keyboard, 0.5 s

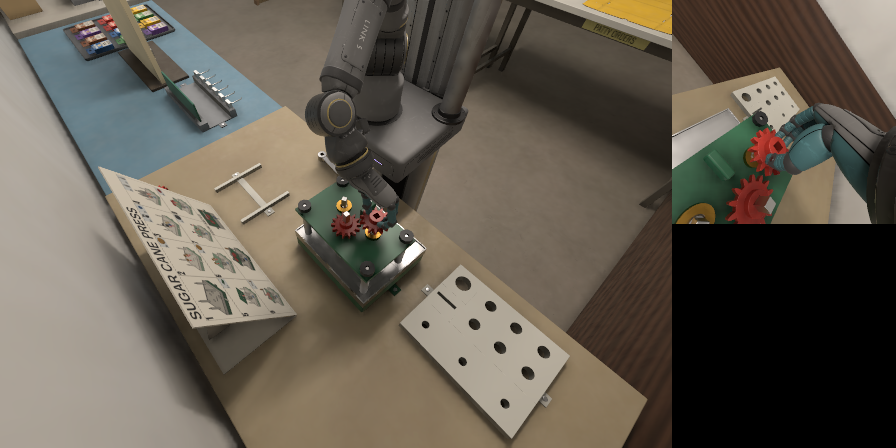R 77 491 342, -1 100 1, 76 1 -65, 21, tips 13 21 104, 18 55 106, 4 54 105. Base. Camera 718, 0 83 55, 100 1 0

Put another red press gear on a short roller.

> f3 x15
